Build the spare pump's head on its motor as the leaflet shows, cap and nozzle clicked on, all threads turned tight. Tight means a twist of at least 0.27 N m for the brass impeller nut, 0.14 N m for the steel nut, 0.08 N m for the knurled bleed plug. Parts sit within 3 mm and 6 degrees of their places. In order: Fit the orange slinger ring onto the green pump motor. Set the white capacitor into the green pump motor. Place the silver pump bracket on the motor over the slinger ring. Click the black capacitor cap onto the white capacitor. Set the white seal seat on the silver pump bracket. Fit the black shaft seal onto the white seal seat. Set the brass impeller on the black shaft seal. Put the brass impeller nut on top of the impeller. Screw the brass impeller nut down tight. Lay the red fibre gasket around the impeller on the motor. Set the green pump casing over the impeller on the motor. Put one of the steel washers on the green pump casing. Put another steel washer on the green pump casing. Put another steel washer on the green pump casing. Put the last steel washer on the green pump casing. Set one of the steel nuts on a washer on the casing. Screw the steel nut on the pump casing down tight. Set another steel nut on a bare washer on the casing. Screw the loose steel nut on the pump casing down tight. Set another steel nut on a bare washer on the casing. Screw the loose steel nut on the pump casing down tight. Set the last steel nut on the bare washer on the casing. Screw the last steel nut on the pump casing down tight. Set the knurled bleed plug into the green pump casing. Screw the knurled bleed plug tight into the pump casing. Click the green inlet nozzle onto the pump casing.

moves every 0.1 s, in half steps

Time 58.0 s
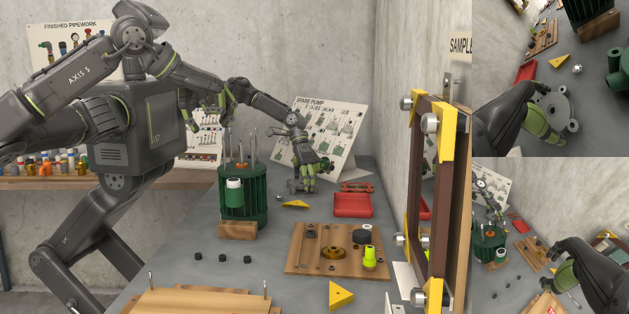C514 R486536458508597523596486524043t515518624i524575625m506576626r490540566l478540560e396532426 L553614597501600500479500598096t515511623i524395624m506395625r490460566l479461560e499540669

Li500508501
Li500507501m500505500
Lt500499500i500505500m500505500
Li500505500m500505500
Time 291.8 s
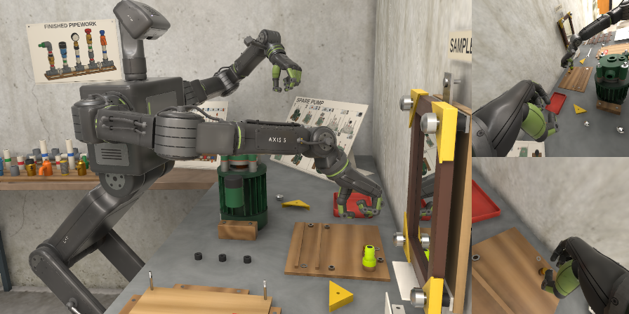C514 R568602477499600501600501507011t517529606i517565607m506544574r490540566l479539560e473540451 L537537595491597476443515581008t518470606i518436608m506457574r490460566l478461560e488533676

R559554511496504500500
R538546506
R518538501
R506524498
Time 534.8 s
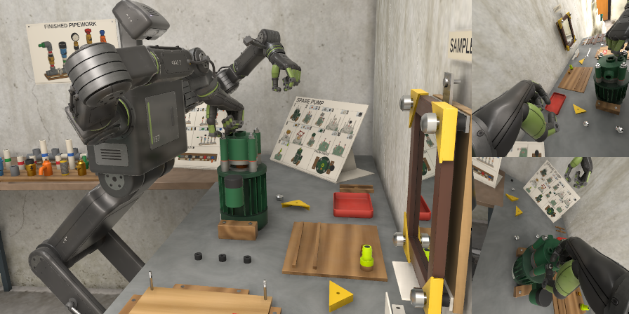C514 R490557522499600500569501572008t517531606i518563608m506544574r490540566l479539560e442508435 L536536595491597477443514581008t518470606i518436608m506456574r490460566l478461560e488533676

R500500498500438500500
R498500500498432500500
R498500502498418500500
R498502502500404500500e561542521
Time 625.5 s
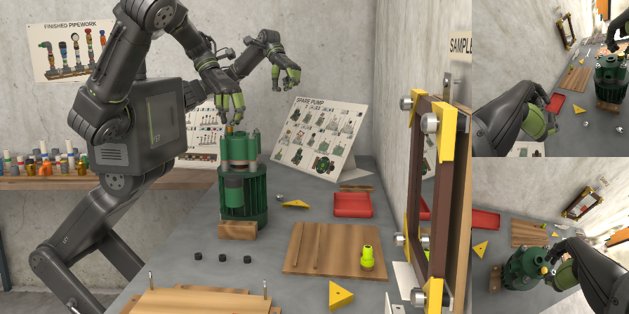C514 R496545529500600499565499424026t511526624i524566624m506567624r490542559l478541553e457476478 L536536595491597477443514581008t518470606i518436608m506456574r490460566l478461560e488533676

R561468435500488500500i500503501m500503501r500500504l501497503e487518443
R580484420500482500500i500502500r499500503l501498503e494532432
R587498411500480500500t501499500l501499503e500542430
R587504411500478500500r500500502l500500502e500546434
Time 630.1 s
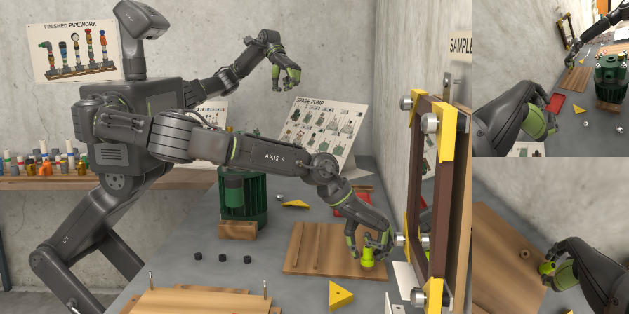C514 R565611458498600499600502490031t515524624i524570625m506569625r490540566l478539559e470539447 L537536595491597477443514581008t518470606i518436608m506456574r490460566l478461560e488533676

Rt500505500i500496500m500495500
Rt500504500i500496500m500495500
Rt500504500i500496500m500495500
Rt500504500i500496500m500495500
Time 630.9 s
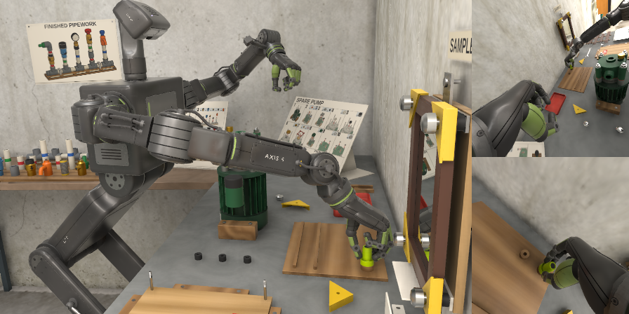C514 R565611458498600499600501490017t515530625i524560625m506562625r490540566l478539559e470539447 L537536595491597477443514581008t518470606i518436608m506456574r490460566l478461560e488533676

Rt501513497i499496499m500493498r500500499l501500499
Rt501519495i499493498m500490497r500500497l501500497
Rt501520494i498491497m500489496
Rt501520493i498491496m499487494r500500497
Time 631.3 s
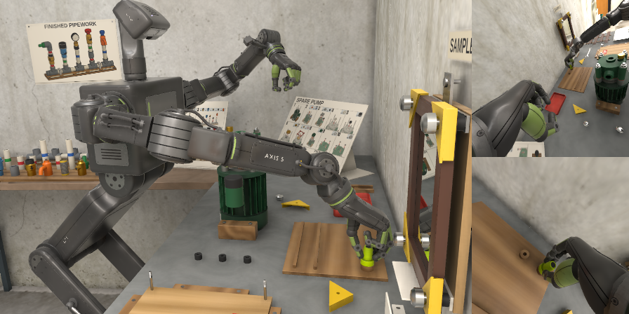C514 R565611458499600499600501490013t515533624i524560625m506563626r490540563l479539557e470539447 L536536595491597477443514581008t518470606i518436608m506456574r490460566l478461560e488533676

Rt502519493i498490496m499486493r500500497l501501498
Rt503521492m499485493l501501498
Rr500500497l500500498
R496498498t503522492m500484493r500500497l500500498
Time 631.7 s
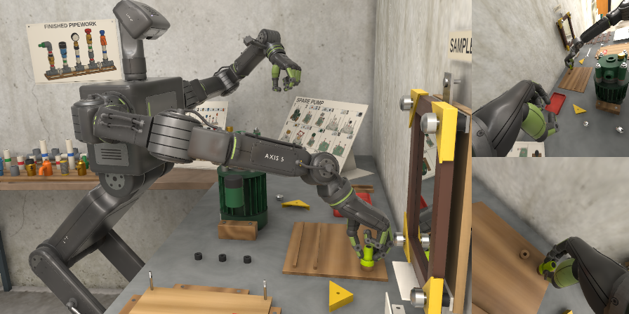C514 R565611458499600499600501491013t515534624i523560625m506563626r490540560l479540554e470539447 L537536595491597477443514581008t518470606i518436608m506456574r490460566l478461560e488533676

R496486498t503524491i498488496m500483492l500500498
R498472498t503526489i498487495m499482491r500501497l500501498
R498454500
R494442504i498488495l500501499e494462496
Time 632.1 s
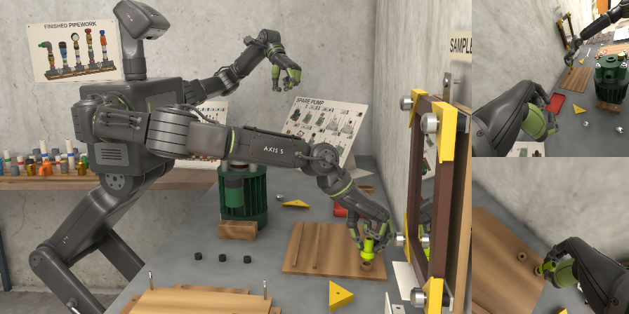C514 R565606458498600499600502490012t515534624i524560625m505563626r490541557l479541552e469537446 L537536595491597477443514581008t518470606i518436608m506456574r490460566l478461560e488533676

R477424523500508500500t503525490r500501499l500501499e485442491
R458408542500518500500
R447398555500524500500
R441400559500528500500t503524490m501481490r499501499
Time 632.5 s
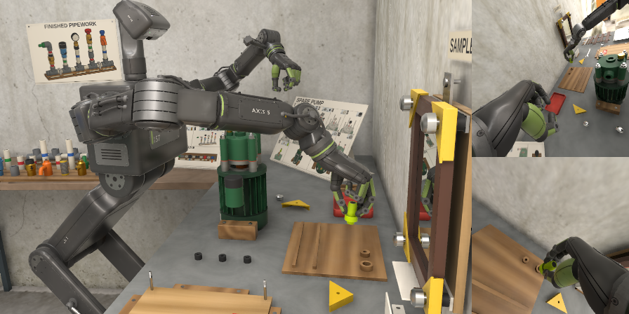C514 R557586467499600499597501477011t515535624i524559625m504563626r490542556l478542551e464523444 L536536595491597477443514581008t518470606i518436608m506456574r490460566l478461560e488533676

R439398563500532500500e480424509
R439400563502536502500e487426519
R439400563502538502500e492428529
R439400563500538502500e494430534
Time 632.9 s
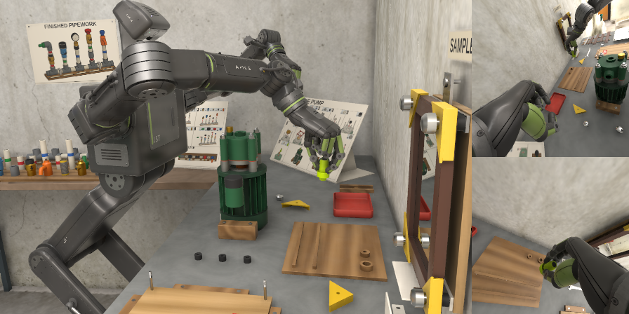C514 R545564481499600499588500452011t515535624i524559625m503562626r490542556l478542551e461508447 L537537595491597477443514581008t518470606i518436608m506456574r490460566l478461560e488533676

R437400566500540502500e496428544
R436404568500540502500e499430552
R428416574500542502500e501434560
R422432580500542502500e502438566
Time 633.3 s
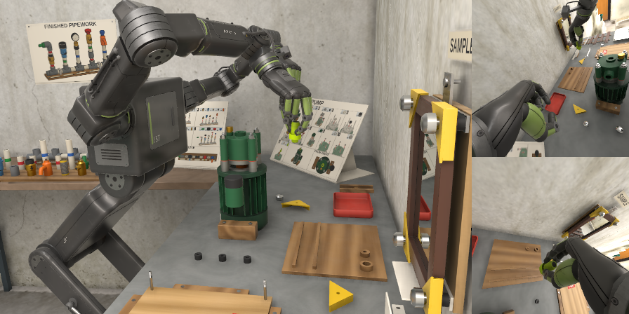C514 R531545496500600499569500428011t515535624i524559625m503562626r490542556l478542551e460493457 L536536595491597477443514581008t518470606i518436608m506456574r490460566l478461560e488533676

R417450589500540502500t501524491r500501500e504442572
R411468593500538502500e506450576
R409484597500536502500e508458580
R411496595500532502500t502524490m502480489e508466582
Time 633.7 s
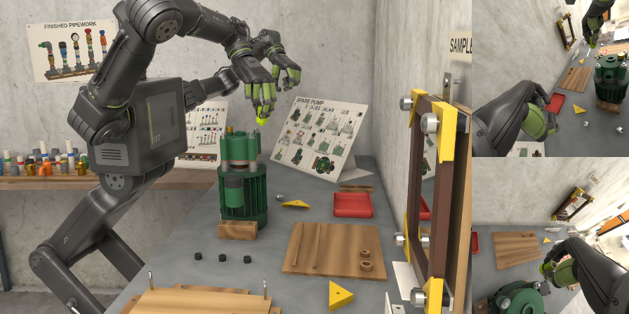C514 R513539516500600499547499412011t515535624i524559624m503562626r490543556l478542551e461482473 L536536595491597477443514581008t518470606i518436608m506456574r490460566l478461560e488533676

R420502584500526502500e496462582
R434506568500520502500e484462575
R456514544502512502500i497490496m498484491e491478551
R477520521502506502500
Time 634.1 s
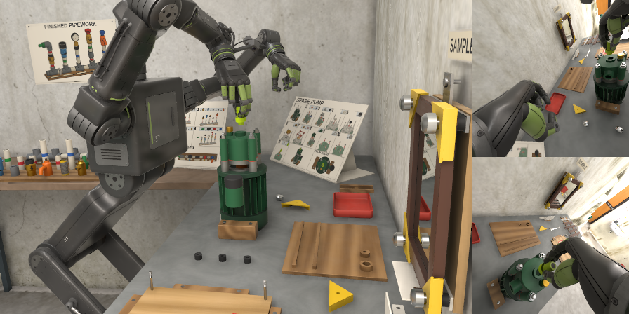C514 R501542529500600499536499407011t514533624i524558624m508560625r490543556l478542551e459475487 L536536595491597477443514581008t518470606i518436608m506456574r490460566l478461560e488533676

R492514504
hold
Rt503527489i499491497m497485492
R498498500
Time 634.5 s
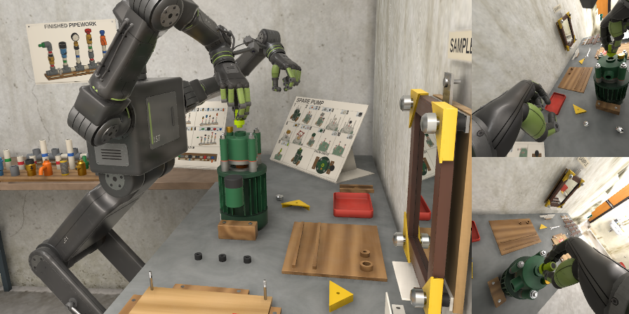C514 R501543529499600499535499406010t515534624i524558624m506560624r490543556l478542551e460475488 L536536595491597477443514581008t518470606i518436608m506456574r490460566l478461560e488533676

hold
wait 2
Rt502525490i497489496m501485492
hold
hold
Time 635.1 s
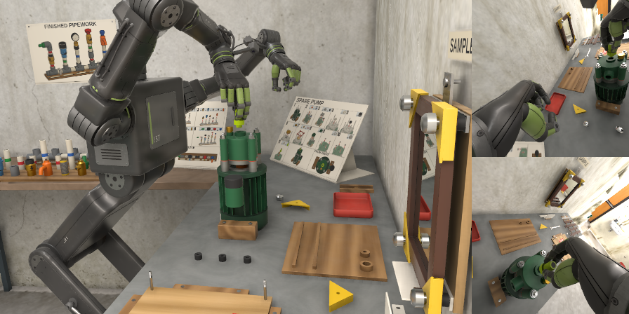C514 R501543530499600499535499406010t516534624i523559625m505559624r490543556l478542551e460475488 L536536595491597477443514581008t518470606i518436608m506456574r490460566l478461560e488533676

R500500498
hold
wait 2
R498504496500500498500
R498508496502500496500
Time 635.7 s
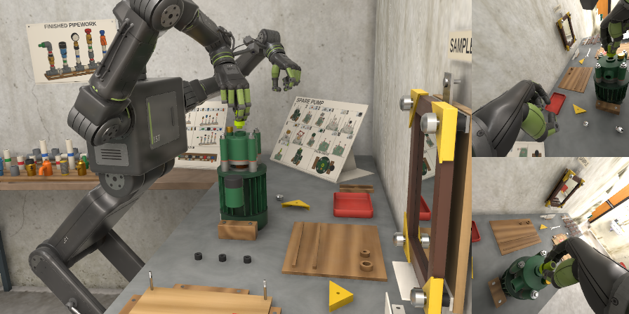C514 R501544529500600499535499406010t516534624i523559625m505559624r490543556l478542551e460475488 L536536595491597477443514581008t518470606i518436608m506456574r490460566l478461560e488533676

R498510496502500494500
R498508498502500494500
R500504498t500525490
hold
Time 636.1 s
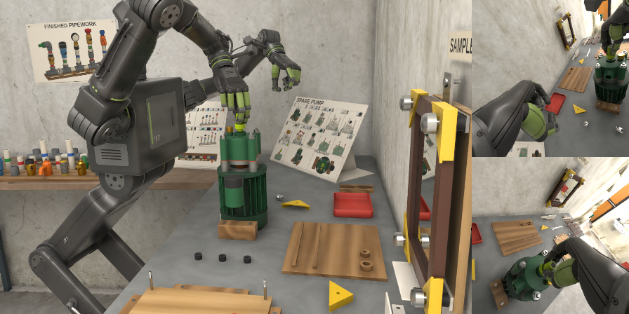C514 R501545529503600500535499406010t515534624i523559625m505559624r490543556l478542551e460475487 L536536595491597477443514581008t518470606i518436608m506456574r490460566l478461560e488533676

R498500498
hold
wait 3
R498502498
R498504498
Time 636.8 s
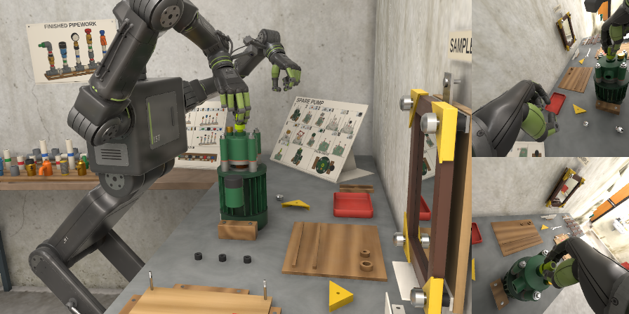C514 R501546529503600500535499406010t515534624i523559625m505560624r490543556l478542551e460476487 L536536595491597477443514581008t518470606i518436608m506456574r490460566l478461560e488533676

R498504498
R498504498
R498506498
hold
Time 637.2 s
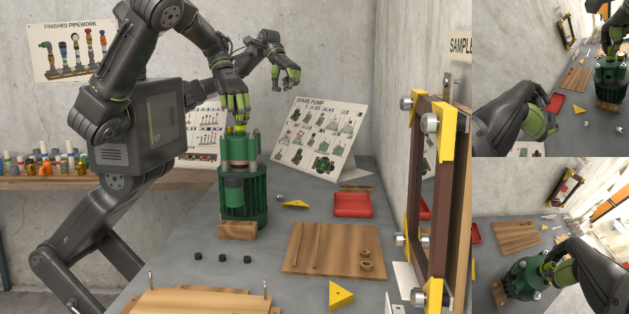C514 R501546529503600500535499406010t515534624i523559625m505559624r490543556l478542551e460476487 L536536595491597477443514581008t518470606i518436608m506456574r490460566l478461560e488533676

hold
hold
R500510498
R500516498
R498520498
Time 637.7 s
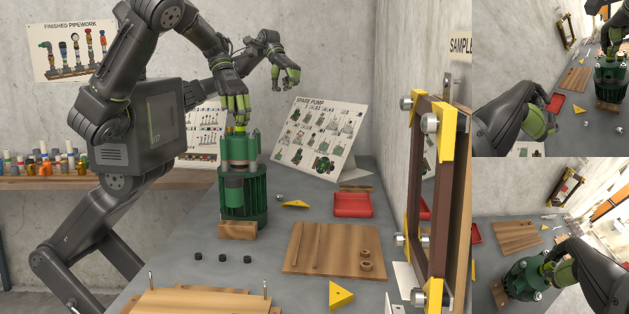C514 R501547529504600500535499406010t515534624i523559625m505559624r490543556l478542551e460476487 L536536595491597477443514581008t518470606i518436608m506456574r490460566l478461560e488533676

R498524498
R498528500498500502500t503527489m500488496
R498530498
R498532498
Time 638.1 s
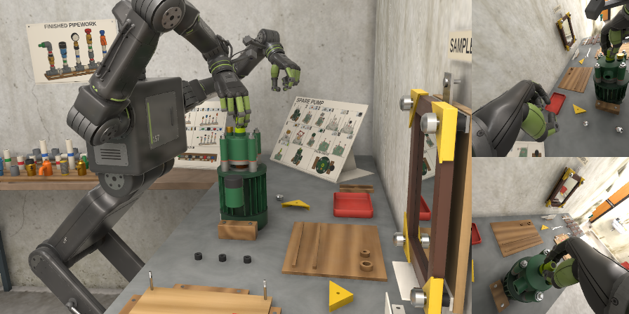C514 R501548529505600499535497406010t515533624i523558624m505559624r490543556l478542551e461476488 L536536595492597477443515581008t518470606i518436608m506456574r490460566l478461560e488533676

R498538498
hold
hold
R504500496500500500500
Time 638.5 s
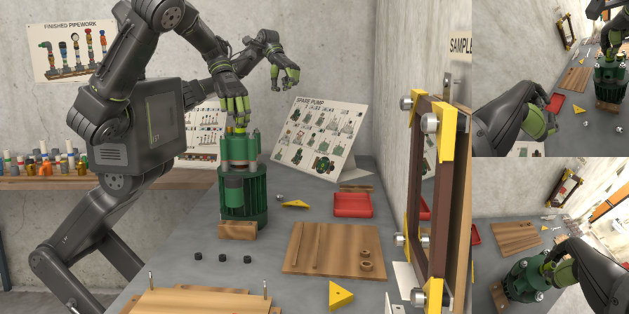C514 R501548529505600498535496406010t515534624i523559624m505559624r490543556l478542551e461476488 L536536595492597477443515581008t518470606i518436608m506456574r490460566l478461560e488533676

hold
hold
hold
Rm501487494
hold
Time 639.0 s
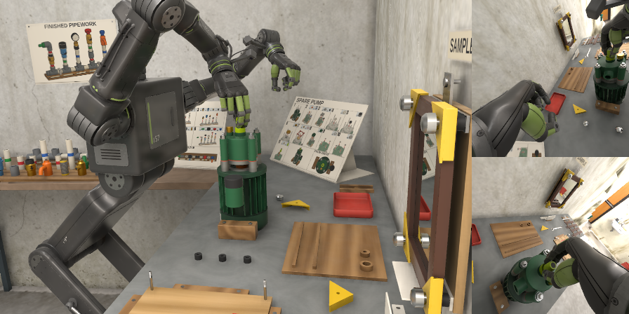C514 R501548529505600498535496406010t515533624i523558625m505559625r490543556l478542551e461476488 L536536595491597477443515581008t518470606i518436608m506456574r490460566l478461560e488533676

R504502496
R504500498
R504498498
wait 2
Rt501514495i499495498m499493497
Rt500499500i500499500m500499500
Rt500498500i500502500m500502500
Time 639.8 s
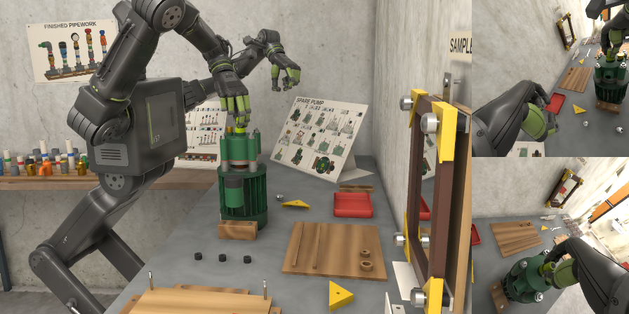C514 R502548529505600498535496406013t515531624i523559625m506560625r490543556l478542551e461476488 L536536595491597477443514581008t518470606i518436608m506456574r490460566l478461560e488533676

Rt500496500i500504500m501504500
Rt500493500i500509500m500508500r500499502l500499501
Rm500509500r500500504l501497503
Rt500496500m500505501r500499505l501498505
